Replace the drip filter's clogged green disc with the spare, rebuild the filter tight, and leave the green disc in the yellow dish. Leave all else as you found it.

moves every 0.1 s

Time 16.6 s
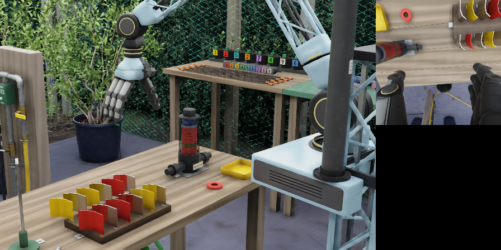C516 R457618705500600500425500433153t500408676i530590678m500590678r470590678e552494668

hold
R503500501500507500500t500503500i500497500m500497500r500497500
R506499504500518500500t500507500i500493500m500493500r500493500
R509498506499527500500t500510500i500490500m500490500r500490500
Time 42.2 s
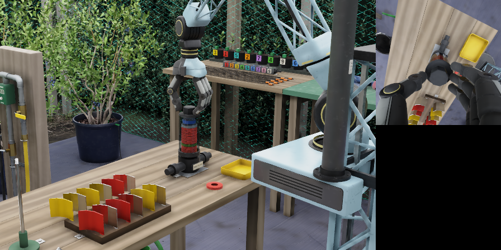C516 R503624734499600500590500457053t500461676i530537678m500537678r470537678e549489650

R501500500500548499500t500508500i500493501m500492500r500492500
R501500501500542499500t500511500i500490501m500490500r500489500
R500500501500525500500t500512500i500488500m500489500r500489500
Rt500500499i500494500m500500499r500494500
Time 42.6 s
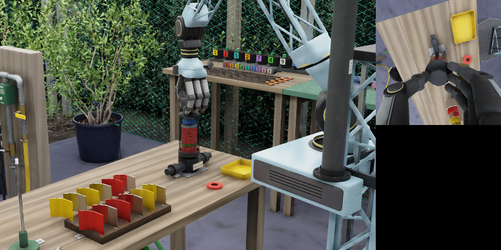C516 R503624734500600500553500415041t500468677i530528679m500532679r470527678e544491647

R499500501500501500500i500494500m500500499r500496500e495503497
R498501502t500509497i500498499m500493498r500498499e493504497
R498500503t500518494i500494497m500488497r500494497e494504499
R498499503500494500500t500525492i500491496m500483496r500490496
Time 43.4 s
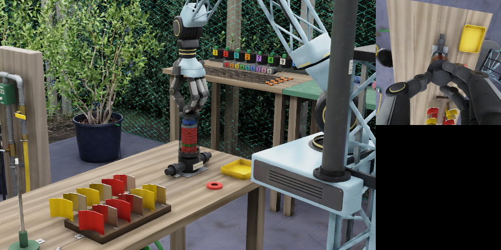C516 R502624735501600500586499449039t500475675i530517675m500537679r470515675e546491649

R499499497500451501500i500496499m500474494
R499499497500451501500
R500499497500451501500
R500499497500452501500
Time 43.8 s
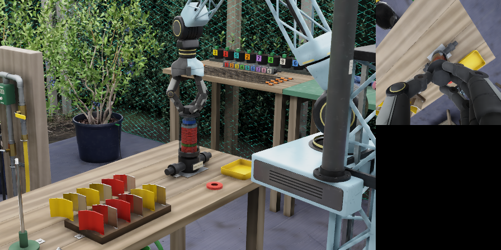C516 R502624734501600500598499517039t500475675i530517676m500537679r470514675e552489653

R501499498500453501500
R501499498500453501500
R501499498499453501500
R502499498499453501500
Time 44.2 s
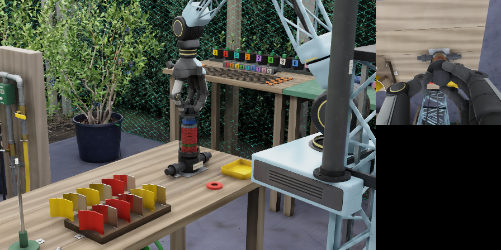C516 R502623733501600500565499576039t500475675i530517676m500537679r470514675e557487657

R502499499499453501500
R502499499499453501500
R502499499499453501500
R502499500499453501500
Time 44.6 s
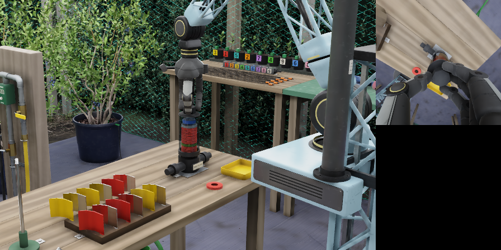C516 R503623733500600500503500600039t500475675i530517676m500537679r470514675e563486660

R502499500499454500500
R502499500499455500500
R502499501499455500500
R502499501499455500500
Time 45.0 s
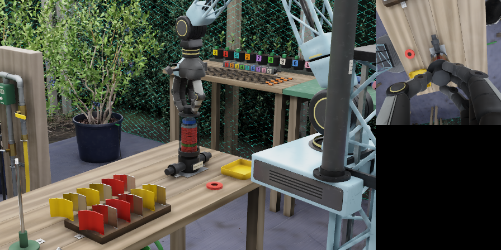C516 R504623733500600501447500585039t500475675i530516676m500537679r470514675e567485663

R501499501499455500500
R501499501499454500500
R501499501499454500500
R500499502500454500500
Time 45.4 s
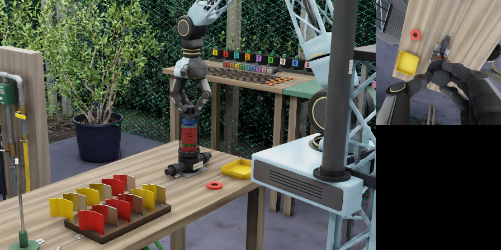C516 R505623734500600500404499527039t500475675i530516676m500536679r470514675e571485667

R500499502500454499500
R500499502500453499500
R499499502499453499500
R499499501499453500500
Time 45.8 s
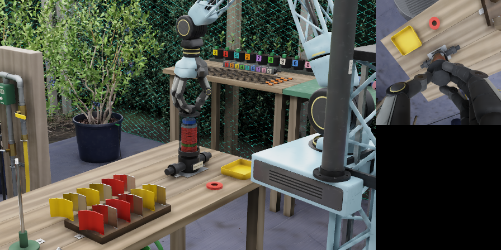C516 R505623735500600500408500461039t500474675i530516676m500536679r470514675e574486671

R499499501500453500500
R498499501500453500500
R498499501500453499500
R498499500500453500500
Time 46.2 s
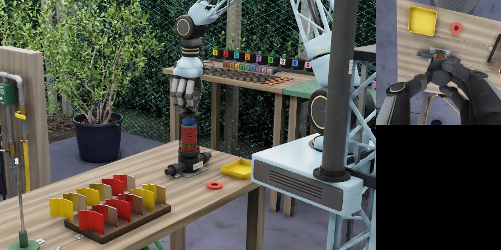C516 R504623736500600500453500411039t500474675i530516676m500536679r470514675e578487676

R498499500500453500500m500473493
R498499500500453500500
R498499500499453500500
R498499499498453500500
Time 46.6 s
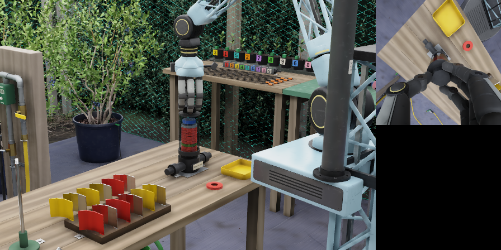C516 R503623736500600499520499402039t500474675i530516676m500536679r470514675e581489681

R497497499497452499500
R497495498497452498500
R498494498498459498500
R499496499499477499500
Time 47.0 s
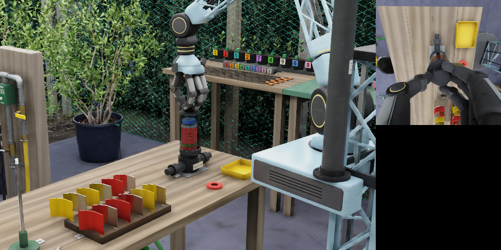C516 R502621735504600497576495435039t500475675i530516676m500537679r470514675e584492687

hold
hold
hold
hold
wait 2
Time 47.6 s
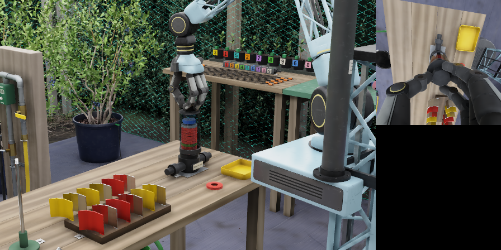C516 R502621735505600497580495440039t500475675i530516676m500537679r470514675e585492688

R500487500e506497498
R500473500e514496498
R500458500e522496500
R500450500500499500500e527498503
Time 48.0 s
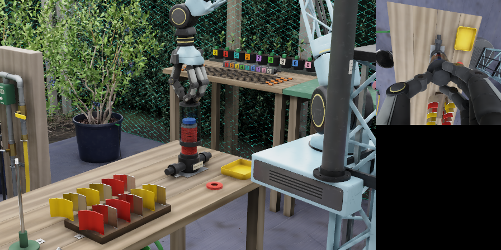C516 R502611735504600497580495440039t500475675i530516676m500537679r470514675e590491687

R500444500e527498503
R499443500e518496497
R493445498i500498500m500473492r500500501
R485450494
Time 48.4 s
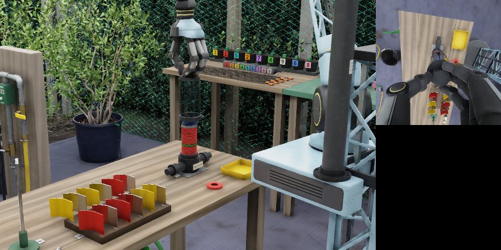C516 R501588735504600498580495440039t500475675i530517676m500537679r470514675e597489686

R470469488
R456488483
R447504481
R447510480
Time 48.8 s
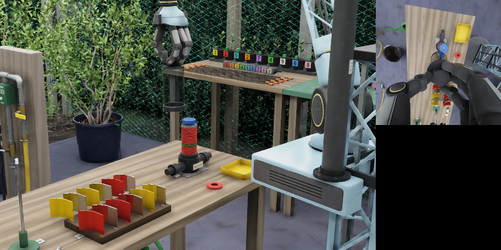C516 R485580729505600497580494440039t500475675i530517676m500537679r470514675e587492688

R449513479
R452518480
R460530484
R471541489
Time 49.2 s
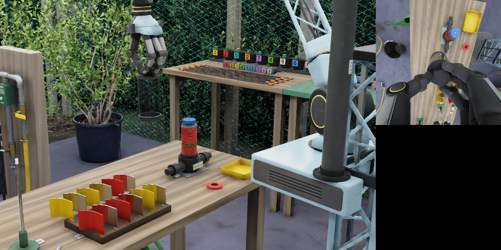C516 R465589721505600497580494440039t500475675i530517676m500537679r470514675e571500694

R485550495
R495554498m500472492r500499499
R501556500
R502556500
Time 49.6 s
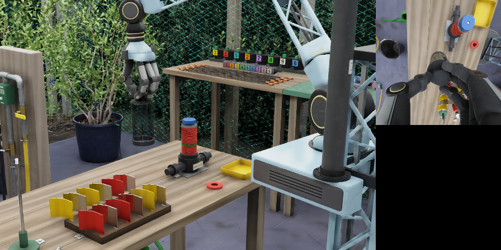C516 R461611720505600497580494440039t500475675i530517676m500536679r470514675e565507699

R501555500
R501553500
R501545500
R501535500
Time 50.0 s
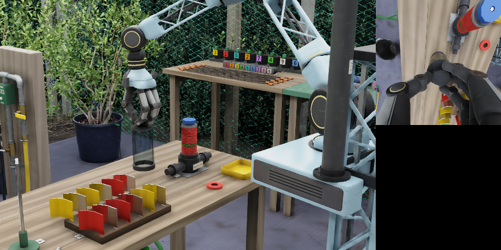C516 R461633720505600497580494441039t500475675i530517676m500537679r470514675e560514705

R500523500
R500514500t500514495m500479495
R500506500t500505499i500499500m500493499
Rt500499500i500501500m500501500r500501500
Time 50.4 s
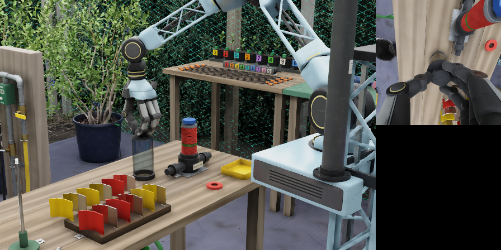C516 R461640720504600497580495440039t500475675i530517676m500537679r470514675e559517707

hold
Rt500499500i500501500r500501500
Rt500499500i500501500m500500499r500501500
Rt500497500i500504500m500502500r500504500
Rt500492500i500512500m500505499r500512501
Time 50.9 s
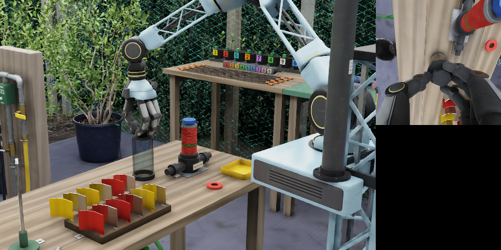C516 R461640720504600497580495440046t500472675i530519676m500541679r470517675e559517707

Rt500488500i500518501m500508499r500523502
Rt500487500i500523501m500510498r500529502
Rt500487501i500519501m500509499r500522502
Ri500510501m500505500r500510501
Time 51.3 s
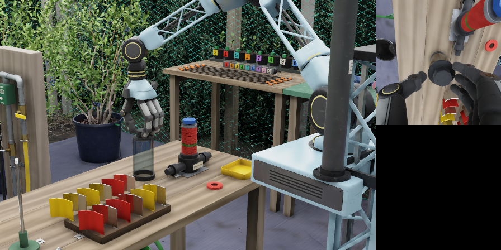C516 R461640720504600497580495440070t500458676i530543678m500551678r470544678e559517707

R500500500500501500500t500496500i500501500m500498500r500499500
R500497500500510500500i500498500m500496500r500496500
R500492500500524500500m500495500e501492493
R501488500501536501500m500496500e501486486
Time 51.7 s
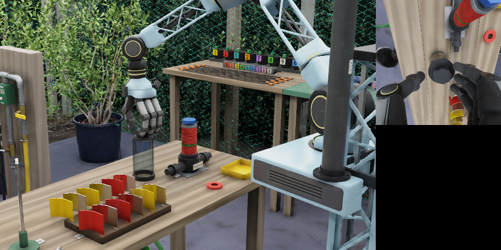C516 R461638719503600496565495424069t500456676i530542678m500548678r470542678e559515705

R501487500503543501500m500496500e501481480
R501487500504545501500m500496500e499479475
R501487499503546501500
R503489501502546500500m500497500
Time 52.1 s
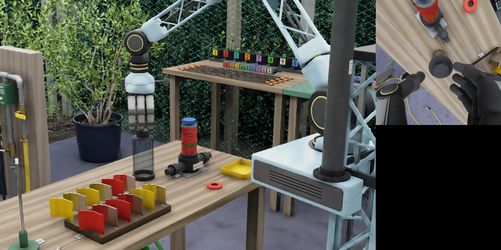C516 R461634720500600499513499401065t500456676i530542678m500544678r470541678e558507696

R504490502501546500500
R506492502501546500500m500498500
R509493503500546500500
R511495503500546500500
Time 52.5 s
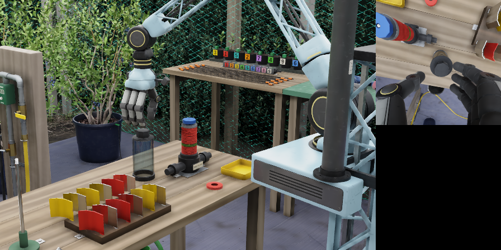C516 R464630721500600500441500419063t500456676i530542678m500542678r470541678e557501687

R512497504500546499500
R512498504500546499500
R512498504500546500500
R513498505500546500500
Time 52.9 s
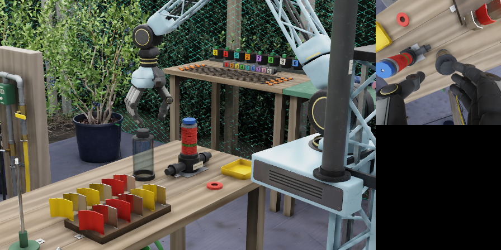C516 R469629722500600500404500473063t500456676i530542678m500542678r470541678e556498680

R513498505500546500500
R513498504500546500500
R513499504500546499500
R513498504500546499500
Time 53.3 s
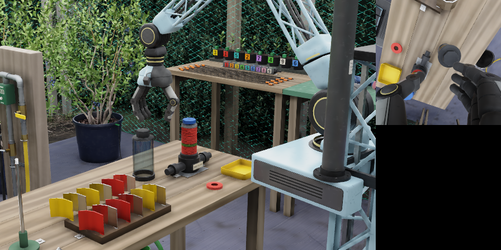C516 R474628724500600500408500539063t500456676i530542678m500542678r470541678e556495674

R512498504500546500500
R513498505500546500500
R514498505500546499500
R513499504500546499500
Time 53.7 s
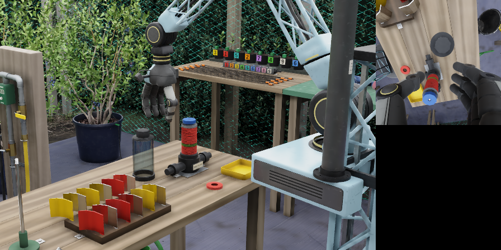C516 R480628726500600499453501588063t500456676i530542678m500542678r470541678e555493668

R512498504501546500500
R513498504501546500500
R513498504500546500500
R512499504500546500500
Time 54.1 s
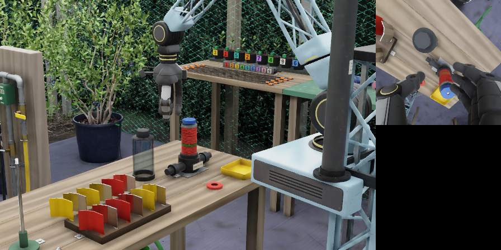C516 R485627728499600500518500598063t500456676i530542678m500542678r470541678e554491663

R512498505500546499500
R513498505500546499500
R513498505500546500500
R513499504500546500500
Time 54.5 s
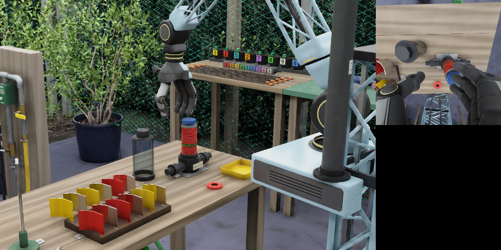C516 R491626730499600500576501566063t500456676i530542678m500542678r470541678e552490659

R513498504500546500500
R512499504500546499500
R513498504500546499500
R513499504500546499500
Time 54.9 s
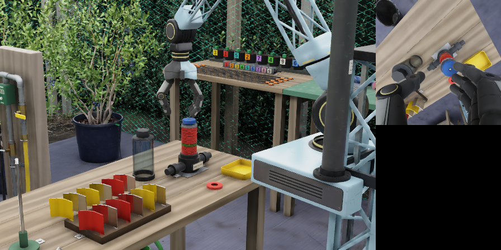C516 R496626731500600500600500504063t500456676i530542678m500542678r470541678e551490654

R513498505500546500500
R513498505500545500500
R513498504500545499500
R511499503500541499500
